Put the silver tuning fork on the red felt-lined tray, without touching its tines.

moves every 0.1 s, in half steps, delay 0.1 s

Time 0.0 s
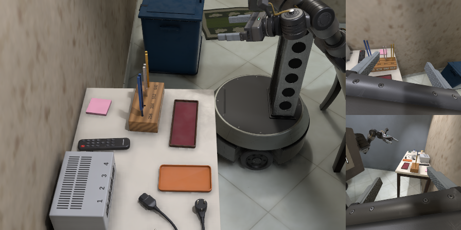C546 R492716708515507401405473484110e526748803 L540714551410529533537509593110e642739549

hold
L494508498
L485520496500496497492
L470538493502494494500
L456556489502490491484
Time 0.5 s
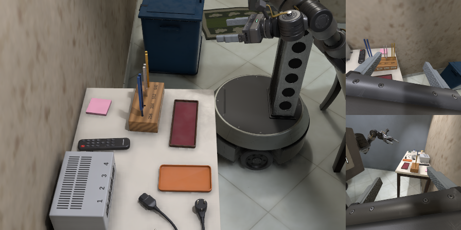C546 R492716708515507401405473484110e526748803 L537718550410531531535508593102e641740549

L444572485500488490500
L436582485501486488483e470520487
L434586485502484487500e464522485
L432586484502484487484e462518484
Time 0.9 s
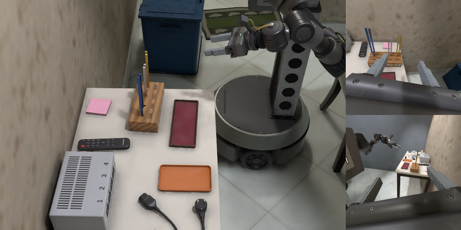C546 R492716708515507401405473484110e526748803 L524734547410537523527504596071e635744546

L431586485500484487500e458514483
L431586485500484487484e456512482
L430584487500484487500e450510480
L428584486502484487492e447508477
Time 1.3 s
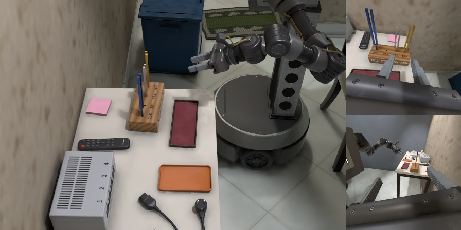C546 R492716708515507401405473484110e526748803 L510751544412545514517502599041e626746543

L428578489501486488500e446506479
L432570491502490491500e446506482
L446550495499494494500e458504486
L464532498e469504491
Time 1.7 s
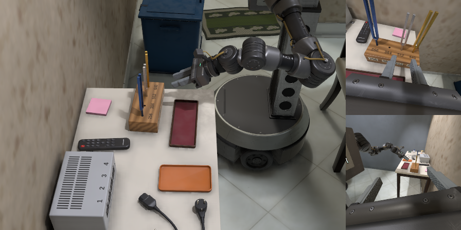C546 R492717708515507401405473484110e526748803 L496765543414550509510500599034e615747539

L477516500e484504495
hold
hold
hold
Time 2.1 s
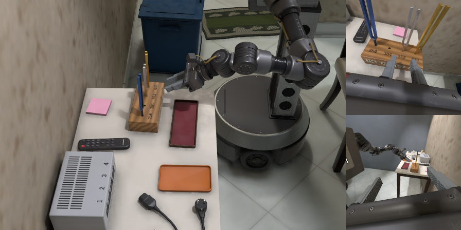C546 R492716708515507401405473484110e526748803 L493767543414551508510500600034e613748538

hold
L487508500
L469518501500502500500
L445530503
L432538507500504500500e442498487
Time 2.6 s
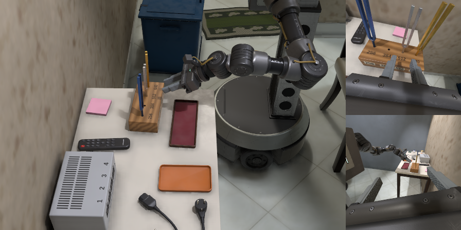C546 R492716708515507401405473484110e526748803 L488771543414551509510500599034e608747537

L432538507e443502489
L445532506
L458524506
L469518504
